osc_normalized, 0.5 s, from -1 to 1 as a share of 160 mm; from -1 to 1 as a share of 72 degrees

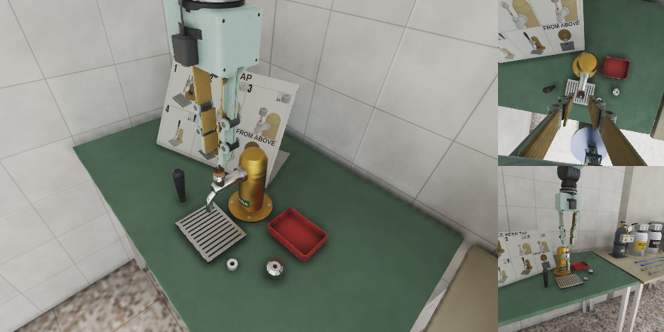R 780 280 249, 0 -1 -100, 6 -100 0, 38. Camera 537 -63 558, 53 55 -65, 75 -66 4

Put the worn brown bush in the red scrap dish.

[0.004, 0.004, -0.211, 0.006, -0.001, 0.000, 0.57]
